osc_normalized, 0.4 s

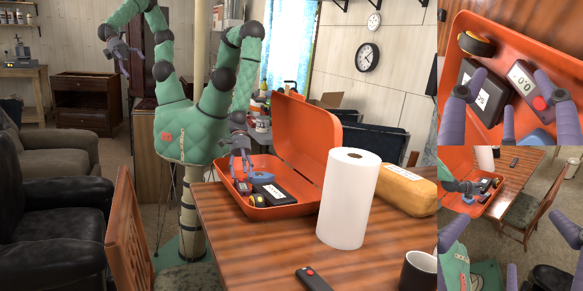R 378 -57 1351, 25 85 -47, 89 -1 46, 102. L 339 461 988, 55 44 -71, 26 -90 -36, 68. Camera 1349 936 1497, -81 -47 -34, -52 86 4

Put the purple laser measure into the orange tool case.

[-0.001, -0.002, 0.000, 0.000, 0.000, 0.000, -1.00, 0.180, -0.137, 0.507, 0.031, -0.036, -0.012, -0.91]
